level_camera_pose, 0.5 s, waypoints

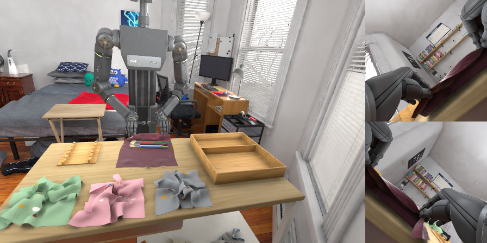R -233 459 914, 21 56 -80, 14 -83 -54, 0, tips 15 40 104, 19 50 107, 3 35 103, -11 38 102, -23 40 92. L -76 458 954, 21 57 -80, -14 82 55, 0, tips 13 -38 105, 19 -44 106, 3 -40 106, -11 -39 102, -24 -40 92. Base. Camera 499, 3 37 93, 100 -8 0
R442615478521556420514417446000t500500500i500500500m500500500r500500500l500500500 L481614489521557420486582555000t500500500i500500500m500500500r500500500l500500500 B500500500

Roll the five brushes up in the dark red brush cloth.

R443611472518571432517430431000t505540472i496469485m501494496 L483611482518572433482569570000t506457472i496528485m501513492l500499500
